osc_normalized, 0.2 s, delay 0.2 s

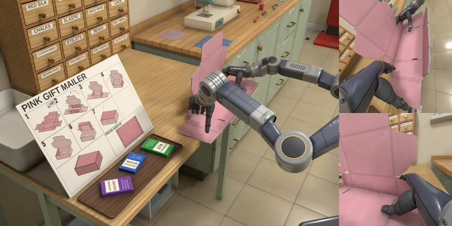R 697 -111 824, 25 73 -64, 92 3 38, 75, tips 29 7 126, 21 98 125, 4 97 126, -12 92 122, -27 93 108. L 626 210 855, 4 1 -100, -64 77 -2, 96, tips 15 10 124, 21 -104 125, 4 -104 125, -13 -105 121, -28 -103 103. Base. Camera 171 1157 1554, 45 -71 -54, -84 -54 0

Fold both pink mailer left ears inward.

[0.000, 0.000, 0.000, 0.000, 0.000, 0.000, -0.77, 0.000, 0.000, 0.000, 0.000, 0.000, 0.000, 0.000, 0.000, 0.000, 0.000, 0.000, 0.000, 0.000, 0.000, 0.000, 0.233, -0.024, -0.041, -0.005, 0.015, 0.114, -1.00, 0.000, 0.000, 0.000, 0.000, 0.000, 0.000, 0.000, 0.000, 0.000, 0.000, 0.000, 0.000, 0.000, 0.000, 0.000, 0.000, 0.000, 0.000]
